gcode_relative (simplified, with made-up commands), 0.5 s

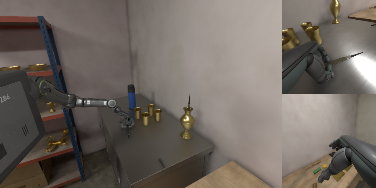R 606 -424 501, 61 44 -66, 76 -57 33, 114, tips 18 -13 147, 25 124 148, 5 125 149, -15 125 145, -33 123 122. L 482 601 -2, 2 -40 -92, -100 -7 0, 5, tips 21 -38 128, 22 -68 130, 8 -52 76, -12 -49 68, -26 -49 62. Camera 527 -390 653, 7 94 -34, 99 -10 -5

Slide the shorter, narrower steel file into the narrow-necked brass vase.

T1 G91 G1 X0.1 Y0.4 Z0.0
T2 G91 G1 X16.4 Y-16.6 Z33.1 A10.3 B0.5 C-7.3 S0.0
T2 M100 (thumb) 0.2 0.0 -0.3
T2 M100 (index) -0.5 -0.8 0.4
T2 M100 (middle) 0.0 -1.3 -0.4
T2 M100 (ring) -0.8 -1.9 -1.2
T2 M100 (little) -0.5 -1.0 -1.0
